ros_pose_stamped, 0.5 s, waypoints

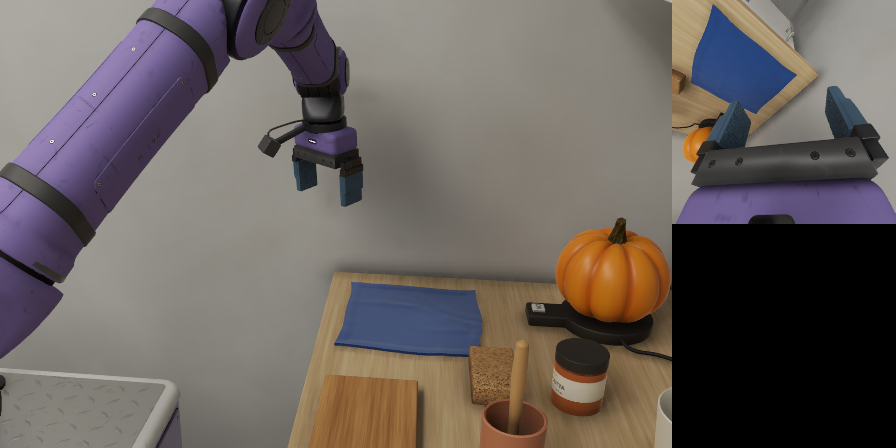R 499 619 206, 6 5 -100, -76 65 -1, 94. Camera 639 -560 617, -10 92 -37, 99 11 1
pose: {position: {x: 0.4987, y: 0.6189, z: 0.2058}, orientation: {x: -0.421, y: 0.906, z: 0.009, w: 0.035}}
gripper: {position: 0.0940}

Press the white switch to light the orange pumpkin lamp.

pose: {position: {x: 0.6818, y: 0.6173, z: 0.1546}, orientation: {x: -0.613, y: 0.788, z: 0.013, w: 0.055}}
